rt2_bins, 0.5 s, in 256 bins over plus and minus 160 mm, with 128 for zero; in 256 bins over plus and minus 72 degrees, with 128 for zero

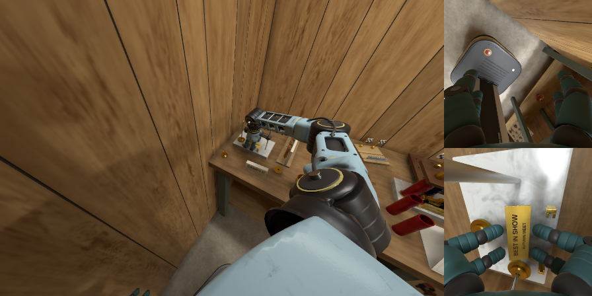R 451 -602 788, 7 -26 -96, -25 93 -27, 34, tips 19 -25 110, 19 25 110, -19 25 109, -19 -25 110. L 239 171 708, 11 -37 -92, 67 -65 34, 112, tips 19 66 131, 19 -66 131, -19 -66 131, -19 66 131. Base. Head -42 45. Camera 112 -56 1374, 53 -47 -71, -67 -74 0

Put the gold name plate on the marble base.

0 128 127 124 128 128 128 177 128 128 128 128 128 128 128 128 128 128 128 128 128 128 128 128 128 128 0 128 128 128 128 128 128 128 128 128 128 128 128 128 128 128 128 128
